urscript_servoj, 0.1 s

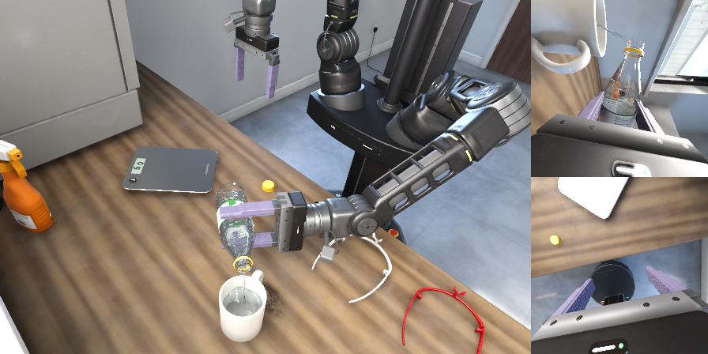R joints -87 17 -85 106 -3 73 3, 434 -198 1067, 0 0 -100, 0 -100 0, 110. L joints 25 52 25 85 111 37 95, 793 111 1027, 82 -57 0, -9 -14 99, 61. Torso joints 539. Camera 1074 442 1557, -55 -49 -67, -71 70 7
servoj([-1.5112, 0.2965, -1.4782, 1.8518, -0.0569, 1.2748, 0.0519]) # right
rq_move(0) # right
servoj([0.4432, 0.9047, 0.4294, 1.4852, 1.9399, 0.6472, 1.6578]) # left
rq_move(114) # left
set_torso([0.539])

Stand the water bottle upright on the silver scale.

servoj([-1.5121, 0.2961, -1.4788, 1.8521, -0.0572, 1.2747, 0.0522]) # right
servoj([0.4248, 0.8886, 0.4065, 1.4974, 1.9597, 0.6567, 1.4964]) # left
rq_move(129) # left
